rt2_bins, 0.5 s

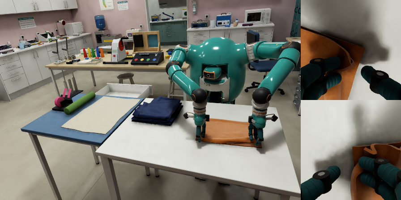R 611 -17 832, -1 2 -100, -100 2 1, 24, tips 0 -22 146, 12 18 147, -12 20 147. L 584 241 836, 0 0 -100, 96 28 0, 25, tips 0 22 146, 12 -21 147, -12 -20 147. Base. Camera 1515 128 1476, -83 -37 -41, -36 93 -10

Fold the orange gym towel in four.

0 133 128 129 128 128 128 176 128 123 128 128 133 128 128 134 128 133 129 129 128 128 128 170 128 133 127 128 122 128 128 118 127 128 128 128
